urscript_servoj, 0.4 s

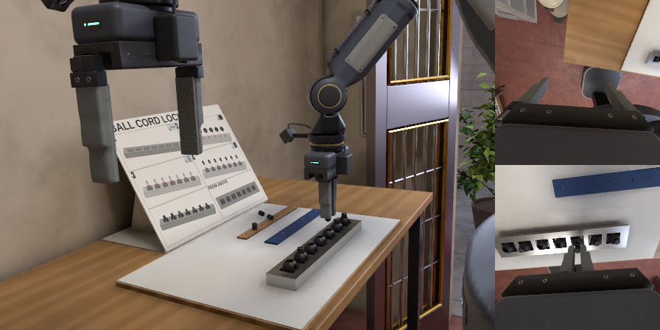R joints -4 34 -1 110 -31 41 32, 434 -194 85, 0 0 -100, -9 -100 0, 10. L joints -4 9 -14 92 -18 77 -6, 418 342 297, 0 0 -100, 0 -100 0, 110. Torso joints 506. Camera 151 675 369, 45 -87 -20, -89 -45 -5
servoj([-0.0664, 0.5960, -0.0217, 1.9227, -0.5386, 0.7114, 0.5616]) # right
rq_move(231) # right
servoj([-0.0784, 0.1595, -0.2441, 1.5990, -0.3161, 1.3414, -0.0963]) # left
rq_move(0) # left
set_torso([0.506])

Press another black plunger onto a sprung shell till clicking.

servoj([-0.0641, 0.6158, -0.0281, 1.9263, -0.5472, 0.6880, 0.5662]) # right
rq_move(240) # right
